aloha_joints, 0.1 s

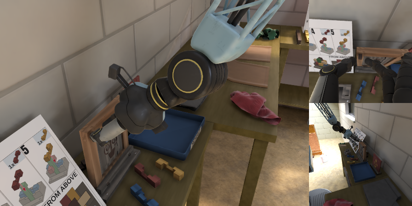R joints -44 19 -23 134 48 -24 70, 682 145 235, 76 -11 -64, -14 -99 0, 24, tips 0 -25 176, 30 122 160, 0 22 178, -30 122 160. Torso joints 497. Camera 437 589 603, 22 -82 -52, -97 -25 -1
[-0.764, 0.333, -0.404, 2.345, 0.838, -0.410, 1.227, 0.16, 0.000, -0.025, 0.176, 0.030, 0.122, 0.160, 0.000, 0.022, 0.178, -0.030, 0.122, 0.160, 0.497]

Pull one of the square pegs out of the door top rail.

[-0.748, 0.348, -0.393, 2.338, 0.816, -0.412, 1.247, 0.16, 0.000, -0.025, 0.176, 0.030, 0.125, 0.156, 0.000, 0.023, 0.178, -0.030, 0.125, 0.156, 0.497]
